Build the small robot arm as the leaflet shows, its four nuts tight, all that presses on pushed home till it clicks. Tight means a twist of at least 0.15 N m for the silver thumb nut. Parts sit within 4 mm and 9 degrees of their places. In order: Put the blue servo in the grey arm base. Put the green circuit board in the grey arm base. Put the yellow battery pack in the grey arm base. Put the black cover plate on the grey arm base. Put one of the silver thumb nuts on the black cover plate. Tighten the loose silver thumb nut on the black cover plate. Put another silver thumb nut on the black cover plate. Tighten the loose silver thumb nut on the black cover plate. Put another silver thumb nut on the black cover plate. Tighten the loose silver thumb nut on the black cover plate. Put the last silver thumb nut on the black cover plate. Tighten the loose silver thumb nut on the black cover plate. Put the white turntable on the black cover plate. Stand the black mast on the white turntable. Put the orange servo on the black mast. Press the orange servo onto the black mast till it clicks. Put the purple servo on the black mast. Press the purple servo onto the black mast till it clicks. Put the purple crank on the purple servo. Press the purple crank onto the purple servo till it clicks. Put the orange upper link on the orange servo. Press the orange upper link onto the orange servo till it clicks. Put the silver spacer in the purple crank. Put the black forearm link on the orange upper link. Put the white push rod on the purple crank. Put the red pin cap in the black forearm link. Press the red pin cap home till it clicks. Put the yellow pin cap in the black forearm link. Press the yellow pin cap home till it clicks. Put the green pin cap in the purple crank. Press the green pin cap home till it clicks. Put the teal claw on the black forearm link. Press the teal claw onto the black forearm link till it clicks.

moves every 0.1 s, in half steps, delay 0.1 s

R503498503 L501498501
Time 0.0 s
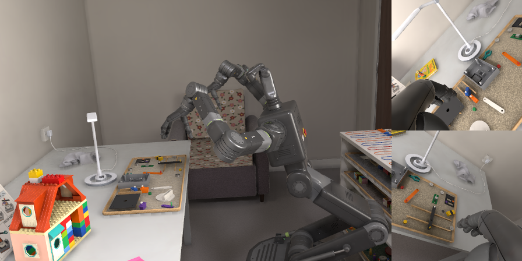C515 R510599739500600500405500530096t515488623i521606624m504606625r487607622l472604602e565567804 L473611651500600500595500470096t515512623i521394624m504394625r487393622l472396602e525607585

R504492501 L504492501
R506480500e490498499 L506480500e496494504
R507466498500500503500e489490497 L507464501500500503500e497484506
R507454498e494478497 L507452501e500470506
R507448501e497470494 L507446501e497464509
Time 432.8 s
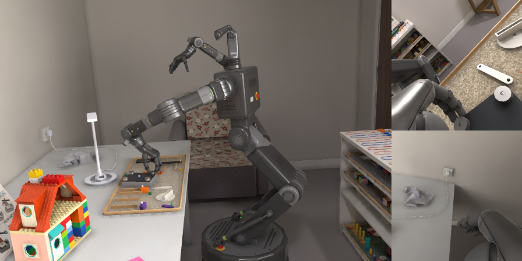C515 R467561867489591460404500528096t515488623i521606624m504606625r487607622l472604602e556562903 L434665694500600500403500524020t516472625i524437626m507437626r490458556l478459551e466585663

L500500500500448500500t500503500i500497500m500497500
L500498500500422500500t500506500i500493500m500492500r500500503l500500502
L501498499500412500500m500494499r500501504l500501503
L501498499500412500500t500503500l501502506
L501498499501412501500r500501506
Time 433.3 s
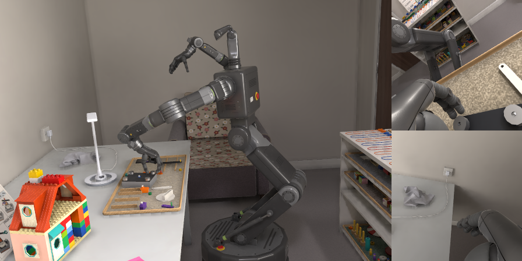C515 R467561867489591460404500528096t515488623i521606624m504606625r487607622l472604602e556562903 L434666694500600500401500484031t515477625i524431626m507430626r490459558l478459552e469585660

L503496500501412501500l500500503
L503496500500412500500r500500504l500500502
L501498501500410500500l500500502
L501498501501412501500
L501498501501412501500r500500501
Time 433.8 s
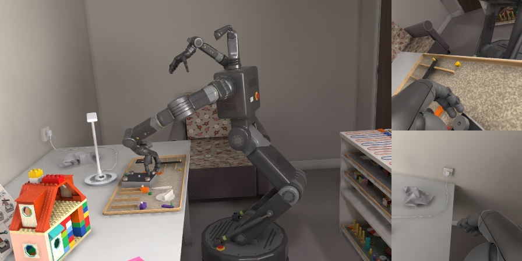C515 R467561867489591460404500528096t515488623i521606624m504606625r487607622l472604602e556562903 L434666694501600499448500415035t515478625i524428626m507429625r490460565l479461559e480581651

L501496501501412501500
L503498500500412500500
L503498500499412501500
L501498501500432503500
L503498503501464501500
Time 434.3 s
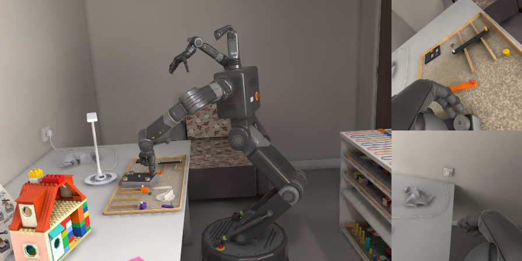C515 R467560867489591460404500528096t515488623i521606624m504606625r487607622l472604602e556562903 L434666694501600499524499403035t515478625i524428626m507429625r490460566l479461559e493573644

Lt500494500i500506500m500505500
hold
L499498501t500494500i500506500m500505500
L499498501500502500500t500494500i500506500m500505500
L499498501500522500500t500495500i500506500m500505500
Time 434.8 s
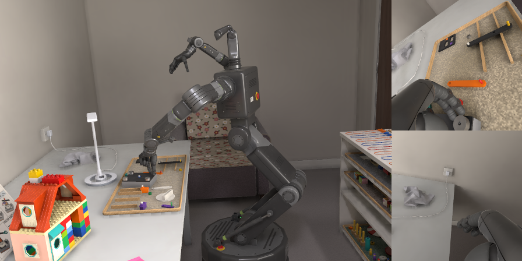C515 R467560867489591460404500528096t515488623i521606624m504606625r487607622l472604602e556562903 L434666694500600500539500408024t515473625i524434626m507433625r490460566l479461559e496571643

L501498501499554501500t500495500i500501500m500505500
L500498500499578501500t500496499i499504499m500501500
L500498500500588500500t500491497i499506498m500503498r500500498l500500499
L500500500501588499500t500490497i499508498m499504498r500500497l501500497
L501498501500588500500t500489497m499505498
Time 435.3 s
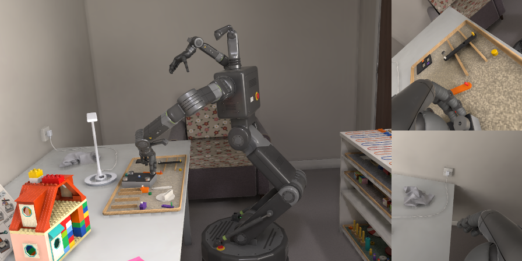C515 R467560867489591460404500528096t515488623i521606624m504606625r487607622l472604602e556562903 L434666694499600500500500400019t516470625i524436626m507436626r490460566l479461559e489576646

L501498501499588499500t500489497i498508498m500505498r500500497l501500497e443526534
L501498501499588499500t500487496i498509497m500506497r500500497
L501498501497588500500t501487496i498508497r500500497l500500498
L501498501499590501500r500500497l500500498
L500496500500588500500m500505498l500500498
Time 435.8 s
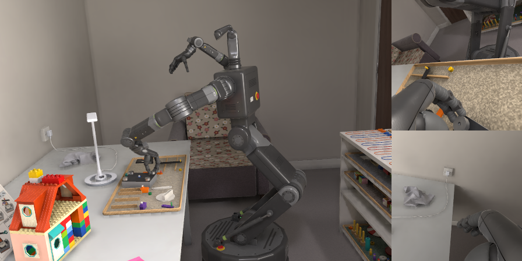C515 R467561867489591460404500528096t515488623i521606624m504606625r487607622l472604602e556562903 L434666694500600500424500435017t515469625i524438626m506437625r491460561l479460555e475583655

L500498500499588499500r500499497l500499498e463508533
L503498500499588499500
L503496500500588500500t501489497i499507498m500504498l500499498
L503498500500570500500t501491498i499506499m500504499r499499499
L503498500499536501500m500503499l500499499
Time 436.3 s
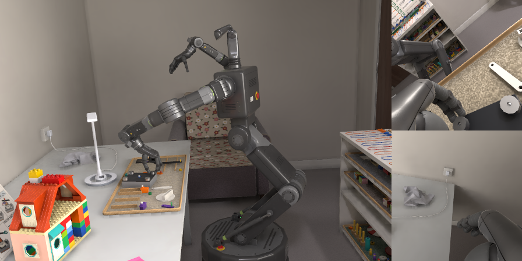C515 R467561867489591460404500528096t515488623i521606624m504606625r487607622l472604602e557562903 L434666694500600501400500508017t515469624i524437626m506437625r491459557l479459552e467586662

Lr499499499
L501498499t501490497r500499499
hold
Lt501492498i500504499m500502499
Lt500498500i500501500m500501500
L501498499499498499500t500501500i500499500m500499500
Lt500501500
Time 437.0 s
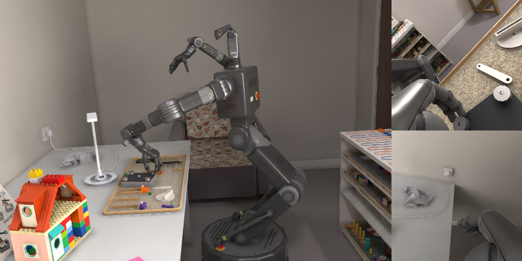C515 R467561867489591460404500528096t515488623i521606624m504606625r487607622l472604602e557562903 L434666694500600500403500524018t515470625i524437626m506437625r490458556l478458551e466586663

L501498501500494500500t500502500i500498500m500498500
L501498501500464500500t500502500i500497500m500497500
L501498501500432500500t500505500i500493500m500494500r500501502l500501501
L500498500501414501500t501506500i500492499m500494500
L500496500501412501500i500495499r500501506l501502505
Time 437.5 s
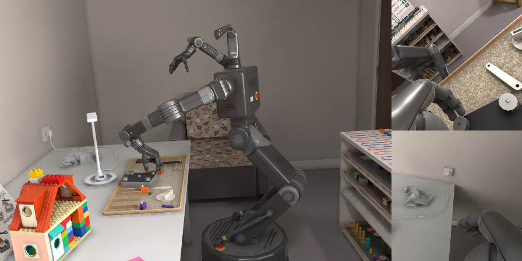C515 R467561867489591460404500528096t515488623i521606624m504606625r487607622l472604602e557562903 L434666694500600499400500500026t514474625i524433626m506432625r490458556l478459551e467586662

L500496500501412501500l501501504
L503498500501412499500l501502504
L503498500500412500500r500500502l500501503
L501498501501412501500t500499500m501500500r500500502
L501496501501412501500r500500502l500500502
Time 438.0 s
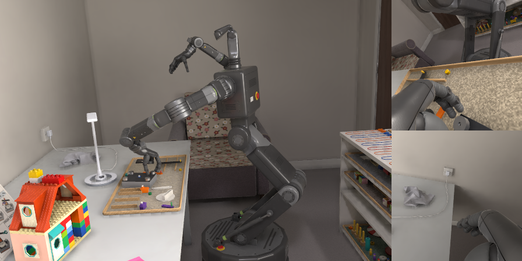C515 R467561867489591460404500528096t515488623i521606624m504606625r487607622l472604602e557562903 L434666694501600499429500429035t515478625i524428625m506428625r490459563l479461557e476583654

L501496501501412501500r500500502
L503498500500412500500
L503498500501412501500r500501501l500499501
L501498501501412501500e556468473
L501498501500418503500
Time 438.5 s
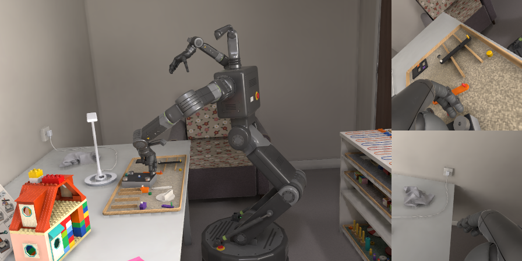C515 R467560867489591460404500528096t515488623i521606624m504606625r487607622l472604602e557562903 L434666694501600500500500400034t515478625i524428625m507428625r490459565l478461559e489575646

L500498503501446501500
L501496501t500496499i500502500m500503500
L500498503500498500500t500494499i500505500m500505500
Lm500505500
Li500505500m500505500
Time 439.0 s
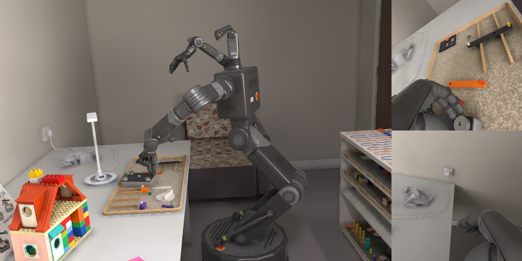C515 R468560867488591460404500528096t515488623i521606624m504606625r487607622l472604602e556563903 L434666694500600501539501408029t515474624i524430625m507431625r490460566l478461560e496571643

L501498501500508500500t500497500i500505500m500505500
L501498501500536500500i500505500m500505500
L500498500500568500500t500497500i500505500m500501500
L499498501500586500500t500499500i500501500m500502499
L500500500500590500500t500495499i499503499m499504499r500499499l501500499
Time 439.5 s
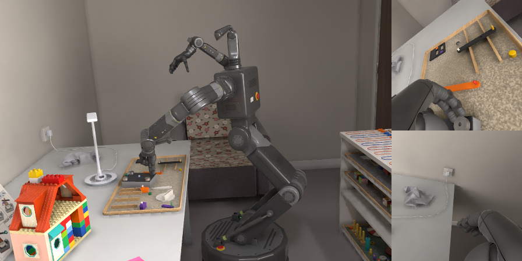C515 R468560867488591460404500528096t515488623i521606624m504606625r487607622l472604602e556563903 L434666694500600501523501403020t516471624i524436626m507437626r490460566l478461560e493574644

L500500500500588500500t500490497i499505498m499506498r500500497l501500497
L501498501500588500500t500488497i499506498
L501498501497588500500t500489497r500500497l501500497e440522537
L501498501497588500500t499490498m500506498r500500497
L500498500499588499500t500489497i499506498r500500497l500500498
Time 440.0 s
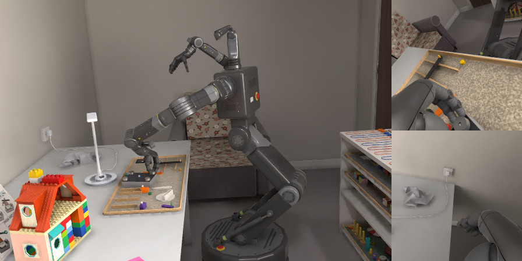C515 R467560867489591460404500528096t515488623i521606624m504606625r487607622l472604602e556562903 L434666694500600501441501419017t516470624i524437625m506438625r490460563l479461557e479582652

L501498501499588499500t500491498r500500497l500500498
L501498501500588500500t500489497l500500498
L501498501500590500500t500492498i499505499m500505498r500499497l500499498
L500498500500588500500l500499498
L500498500499582501500l500499498
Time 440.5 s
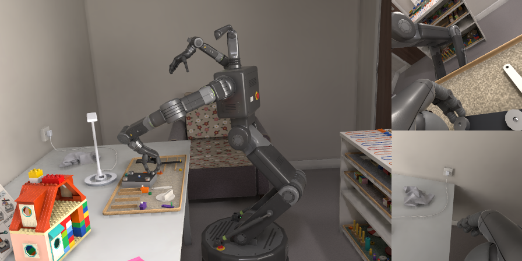C515 R467561867489591460404500528096t515488623i521606624m504606625r487607622l472604602e557562903 L434666694500600501401500485017t515470624i524437625m506438626r491460558l479460553e468586661

L501498501499554501500r499499499
Lt500491497l500499499
L501498499t499492498r499498499
hold
hold
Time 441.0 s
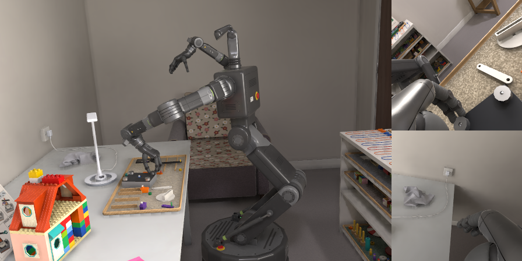C515 R467561867489591460404500528096t515488623i521606624m504606625r487607622l472604602e557562903 L434666694500600500403500524018t515470624i524437625m506438625r490458556l478459551e466586663

Lt500496499i500502499m500502499
Lt501500500i500499500m500501500r500501500
L500500500500498500500t501501500m500499500
L500500500500492500500t500501500i500498500m500498500
L500500500500464500500t500502500i500498500m500498500e500494497
L501498499500434500500t500503500i500497500m500497500
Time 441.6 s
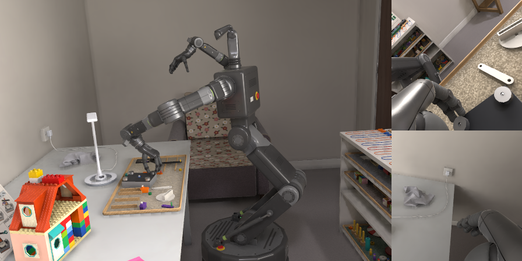C515 R467561867489591460404500528096t515488623i521606624m504606625r487607622l472604602e557562903 L434666694500600500402500519021t515472624i524435625m506435626r490458556l478458551e466586663

L500498500500416500500t500506500i500493500m500493500r500501502l500501503
L503498500500412500500i500494500r500501506
L503498500500410500500t500503500r500500505l501502506
L503496500500412500500i500499500m501499500r500500503
L501496501501412501500r500500502l500500503
